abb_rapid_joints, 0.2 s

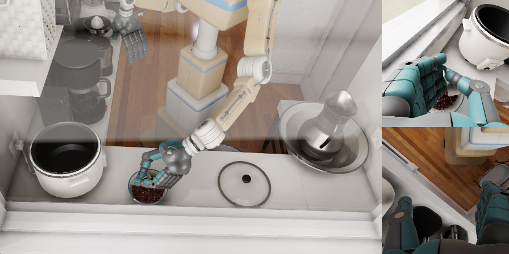R joints -10 -4 124 -4 -115 -95, 306 -241 43, 0 0 -100, 0 100 0, 156, tips 0 -96 181, 43 93 184, 14 93 184, -14 93 184, -43 93 184. L joints 33 36 51 68 -50 54, 749 439 132, 71 -30 -64, -24 -95 18, 0, tips 0 13 177, 43 -8 182, 14 -8 182, -14 -8 182, -43 -8 182. Torso joints 734. Camera 1168 919 1166, -51 -40 -76, -72 69 12
T_ROB_R: MoveAbsJ [-9.6,-4.2,124.3,-4.3,-114.9,-95.4], vmax, fine, tool0;
T_ROB_R: g_MoveTo 156.4;
T_ROB_R: Set_thumb [0.0,-95.8,180.6];
T_ROB_R: Set_index [42.7,92.9,183.7];
T_ROB_R: Set_middle [14.2,92.9,183.7];
T_ROB_R: Set_ring [-14.2,92.9,183.7];
T_ROB_R: Set_little [-42.7,92.9,183.7];
T_ROB_L: MoveAbsJ [33.0,36.0,50.9,68.3,-50.1,54.4], vmax, fine, tool0;
T_ROB_L: g_MoveTo 0.0;
T_ROB_L: Set_thumb [0.0,12.7,177.4];
T_ROB_L: Set_index [42.7,-7.8,182.2];
T_ROB_L: Set_middle [14.2,-7.9,182.2];
T_ROB_L: Set_ring [-14.2,-7.9,182.2];
T_ROB_L: Set_little [-42.7,-7.8,182.2];
Set_torso [733.8];

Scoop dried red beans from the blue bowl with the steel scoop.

T_ROB_R: MoveAbsJ [-9.6,-4.1,124.3,-4.2,-114.9,-95.3], vmax, fine, tool0;
T_ROB_L: MoveAbsJ [34.7,35.5,44.1,72.6,-48.9,47.7], vmax, fine, tool0;
T_ROB_L: Set_thumb [0.0,-0.6,172.0];
T_ROB_L: Set_index [42.7,-1.3,179.3];
T_ROB_L: Set_middle [14.2,3.9,176.3];
T_ROB_L: Set_ring [-14.2,1.9,177.3];
T_ROB_L: Set_little [-42.7,-1.2,179.3];
